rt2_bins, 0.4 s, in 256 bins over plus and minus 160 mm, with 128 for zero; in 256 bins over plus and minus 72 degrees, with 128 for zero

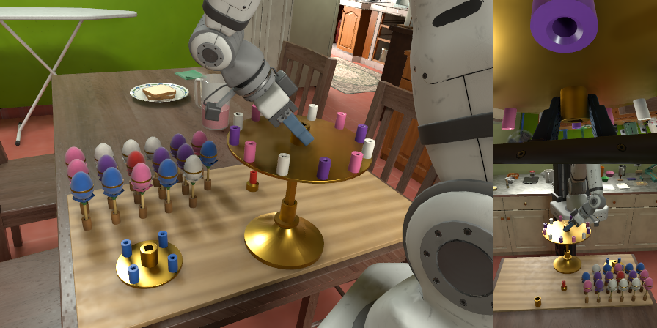R 384 -232 267, -42 -57 -71, 80 -59 1, 32. Base. Camera 77 297 535, 55 -68 -49, -75 -66 7

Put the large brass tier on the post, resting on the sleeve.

0 129 128 98 128 128 128 255 128 128 128
